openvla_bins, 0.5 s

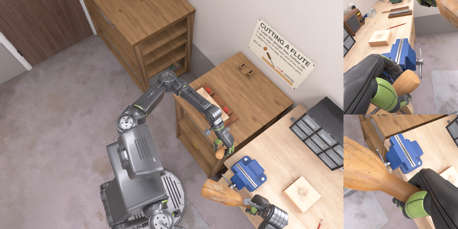R 338 421 1089, -28 66 70, 37 -59 71, 0, tips 14 47 120, 21 45 123, 5 43 121, -13 47 122, -27 47 108. L 248 189 1259, -15 72 68, -87 -42 25, 32, tips 16 -23 124, 22 -71 125, 4 -70 125, -13 -65 121, -27 -67 109. Base. Camera 2278, -2 -42 -91

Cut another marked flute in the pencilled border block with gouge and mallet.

128 125 129 128 128 128 0 128 128 128 128 128 128 128 128 128 128 128 128 128 128 128 128 128 129 128 128 128 45 127 128 129 128 128 128 128 128 128 128 128 128 128 128 128 128 128 128
